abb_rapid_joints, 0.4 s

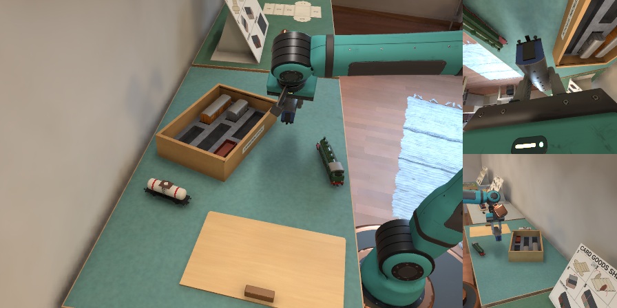R joints -1 -22 119 -35 86 97, 423 -124 151, -3 -57 -82, 100 -5 0, 33. Camera 409 764 684, 15 -76 -63, -98 -20 1
MoveAbsJ [-0.7,-22.0,119.2,-35.0,86.3,97.2], vmax, fine, tool0;
g_MoveTo 33.2;

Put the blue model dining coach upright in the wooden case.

MoveAbsJ [4.1,-8.8,109.3,-34.6,88.5,106.2], vmax, fine, tool0;
g_MoveTo 23.6;
